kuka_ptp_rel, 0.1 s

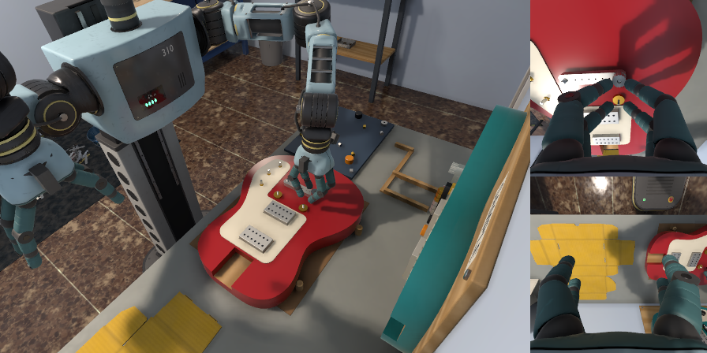R joints 0 108 28 113 -61 107 122, 354 -361 321, 0 0 -100, 0 100 0, 112, tips 19 -66 131, 19 66 131, -19 66 131, -19 -66 131. L joints 94 26 -102 88 -83 75 57, 499 61 81, -1 -9 -100, 100 -7 0, 14, tips 18 15 131, 19 -15 131, -19 -15 131, -19 15 131. Torso joints 675. Base. Camera 776 -415 684, -47 53 -71, 80 60 -7

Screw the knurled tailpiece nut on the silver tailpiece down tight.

L: PTP_REL {A1 0.35, A2 -0.06, A3 -0.42, A4 0.09, A5 -0.77, A6 -0.26, A7 11.97}
L: GRIP(14.2)
